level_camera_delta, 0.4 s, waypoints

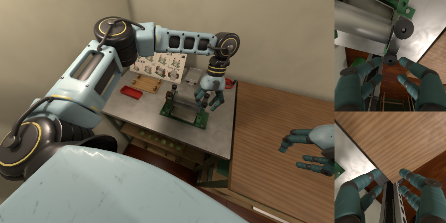R 384 347 81, 0 100 0, 52 0 -86, 32, tips 19 -24 131, 19 24 131, -19 24 131, -19 -25 131. L 165 380 286, -2 95 -31, 100 0 -7, 30, tips 19 24 131, 19 -23 131, -19 -23 131, -19 23 131. Base. Head 29 56. Camera 561, 0 83 56, 100 0 0

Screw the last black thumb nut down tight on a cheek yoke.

R500500500499500499499t500499500i500499500m500501500r500499499 L514500508499370499501t500500500i500500500m500501500r500500500 B500500500 E500500
